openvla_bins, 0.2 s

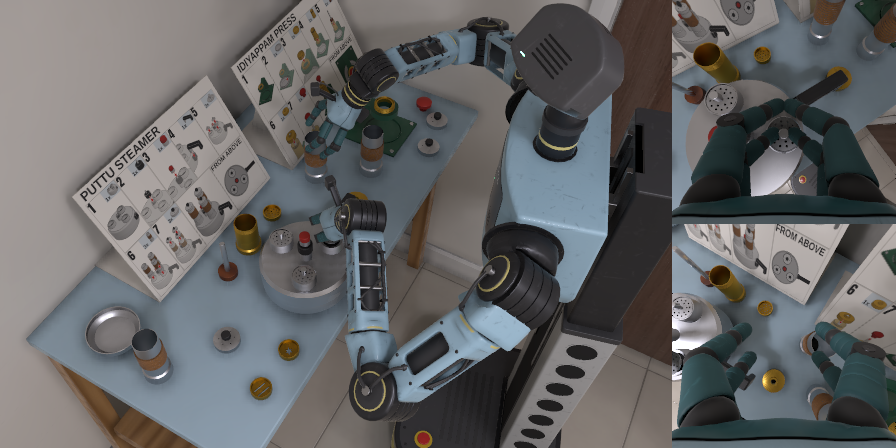R -42 -191 1497, -56 52 64, -2 -78 62, 65, tips 19 -41 131, 19 41 131, -19 41 131, -19 -41 131. L -15 -2 1417, -29 4 96, 89 -36 29, 0, tips 19 7 130, 19 -7 130, -19 -12 131, -19 12 131. Base. Camera 2022, 0 -62 -79

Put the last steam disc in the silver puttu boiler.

128 128 128 128 128 128 149 128 128 128 128 128 128 128 128 128 128 128 128 128 131 132 128 128 128 0 128 128 128 128 128 128 128 128 128 128 128 128 128 128 128
